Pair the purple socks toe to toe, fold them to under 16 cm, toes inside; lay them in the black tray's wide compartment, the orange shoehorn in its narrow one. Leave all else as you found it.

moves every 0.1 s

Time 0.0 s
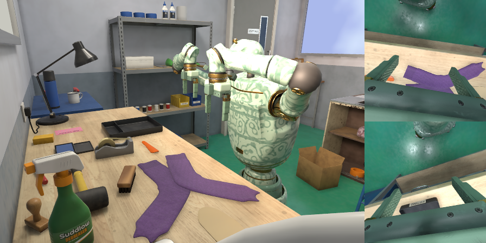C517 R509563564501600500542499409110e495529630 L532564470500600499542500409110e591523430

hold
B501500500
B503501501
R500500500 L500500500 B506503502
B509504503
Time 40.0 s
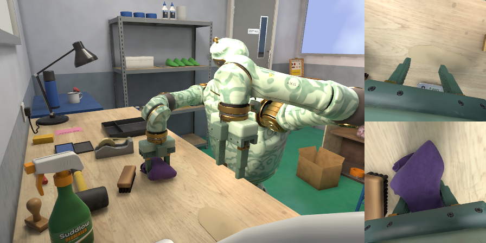C517 R478606432500600500588500548047e482558503 L529571378500600500548500412062e599534387

R499501500499500500490
R499501500500500500490
R498501500500500501490
R499501500500500501490
R499501500500500500490
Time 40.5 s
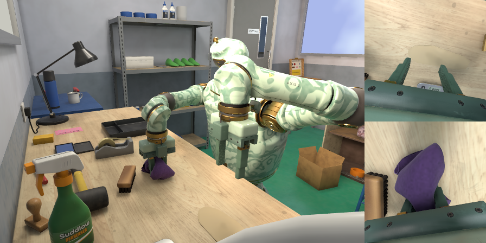C517 R478606432500600500588500548026e481558503 L529571378500600500548500412062e599534387

R499501500500500500490
R499501500500500501490
R500501500500500501490
R500501500500500500490
R500501500500500500491
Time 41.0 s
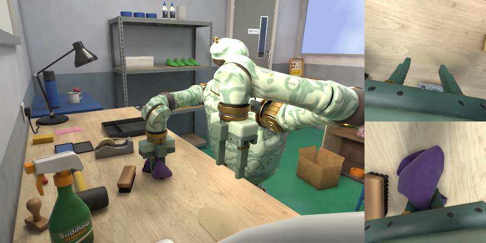C517 R478606432500600500588500548018e482558503 L529571378500600500548500412062e598534387

R500492503500500500491
R500479506500500500491
R500465511
R500455515
R498455524 L501499501
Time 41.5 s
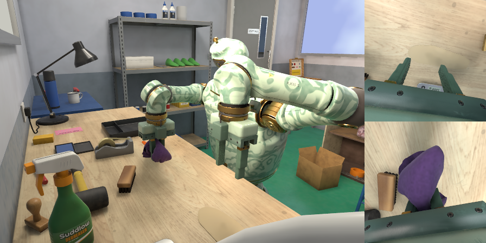C517 R478590437500600500588500548018e478550507 L529571378500600500548500412062e599534387

R496461534
R492472544
R489485551
R488494554
R488498555e473506547
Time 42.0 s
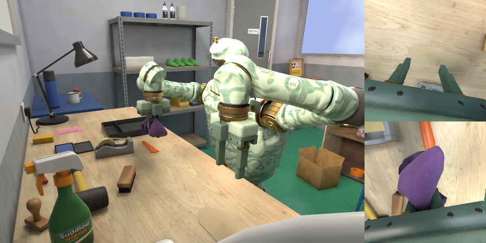C517 R472580463500600499588501548018e462544528 L529571378500600500548500412062e599534387

R488499555e478506547
R487499555e482504550
R485498554e486503551
R483500554
R481501553
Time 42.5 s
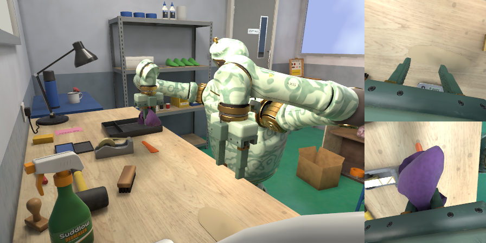C517 R464579492500600499588501548018e453547556 L529571378500600500548500412062e599534387

R480501552
R479501552
R478501552501499500500
R478501551
R477501551
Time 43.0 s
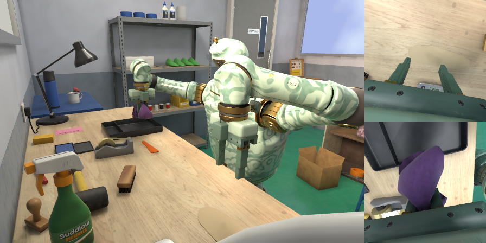C517 R452580520500600500587500549018e455548585 L529571378500600500548500412062e599534387

R477502551
R478502551
R479501550500499500500
R479501547
R482501540
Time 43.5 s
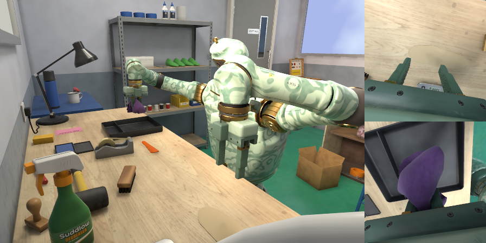C517 R441581547500600499587500550018e465549608 L529571378500600500548500412062e599534387

R487501531
R492500519
hold
hold
hold
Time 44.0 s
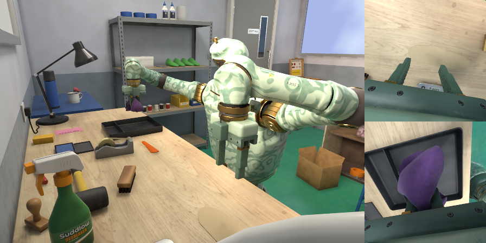C517 R438581553500600500587500550018e468550613 L529571378500600500548500412062e599534387

hold
hold
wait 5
R501511500
R503524499
R504531499
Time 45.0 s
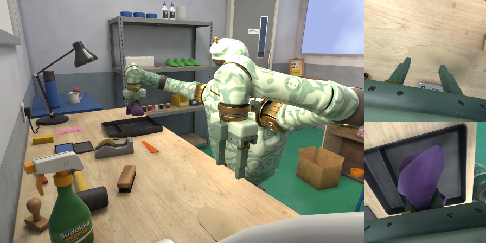C517 R439588553500600500587500550018e469552614 L529571378500600500548500412062e599534387

R504532500
R503530500
R503527499
R503521499
R502515500
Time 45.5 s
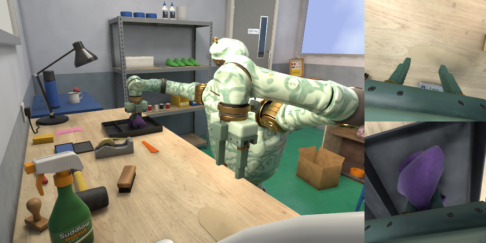C517 R440603553500600500587500550018e470558617 L529571378500600500548500412062e599534387

R501508500
hold
hold
hold
R501499501500500500540
R501499501500500500540
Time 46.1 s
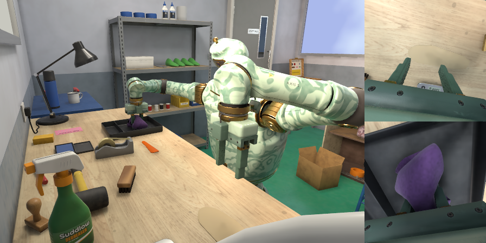C517 R440604553500600500587500550046e470558617 L529571378500600500548500412062e599534387

R500499500500500500540
R500499500500500500540
R500500500500500500529
hold
R501492500
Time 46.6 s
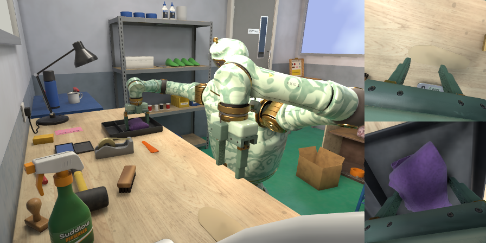C517 R440604553500600500587500550100e470558617 L529571378500600500548500412062e599534387

R501478501
R501464500
R502454497
R506456487
R511465473
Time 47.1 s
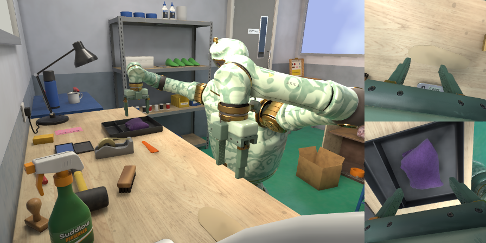C517 R442583549500600500587500550100e468552613 L529571378500600500548500412062e599534387

R515478460
R518491452501499500500
R520499450
R520502449e482495458
R520502449e484498455
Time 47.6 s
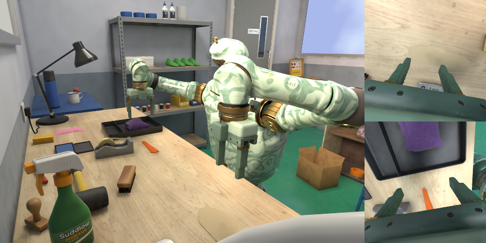C517 R452580522500600501586500550100e457548592 L529571378500600500548500412062e599534387

R520501449499499500500
R519502451
R517502453
R515502459
R512501468
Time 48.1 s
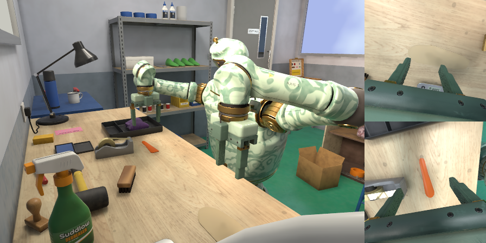C517 R461581497500600501586500551100e452547566 L529571378500600500548500412062e599534387

R508501480
R504501492
R501500499
hold
hold
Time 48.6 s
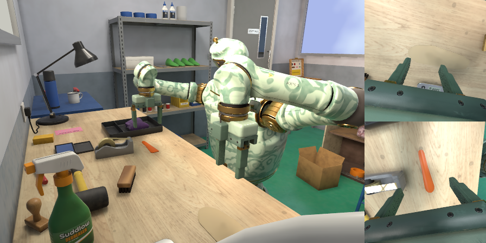C517 R462581493500600500586500551100e452547560 L529571378500600500548500412062e599534387

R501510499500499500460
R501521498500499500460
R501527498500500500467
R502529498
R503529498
